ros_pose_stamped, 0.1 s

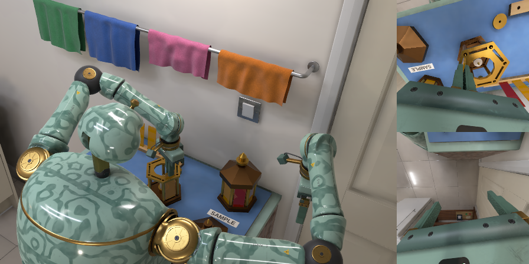R 410 -434 273, 0 -1 -100, 98 20 0, 110. L 419 35 158, 0 0 -100, 42 91 0, 3. Base. Camera -446 -561 1119, 70 39 -60, 52 -86 4
right_pose: {position: {x: 0.4104, y: -0.4343, z: 0.2735}, orientation: {x: 0.632, y: 0.775, z: -0.003, w: 0.003}}
right_gripper: {position: 0.1100}
left_pose: {position: {x: 0.4191, y: 0.0348, z: 0.1583}, orientation: {x: 0.217, y: 0.976, z: 0.001, w: 0.001}}
left_gripper: {position: 0.0028}
base: {forward: 0.0000, left: 0.0000, turn_left: 0.000}

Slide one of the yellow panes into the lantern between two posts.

left_pose: {position: {x: 0.4194, y: 0.0345, z: 0.1459}, orientation: {x: 0.217, y: 0.976, z: 0.000, w: 0.002}}
left_gripper: {position: 0.0000}
base: {forward: 0.0001, left: 0.0000, turn_left: 0.000}
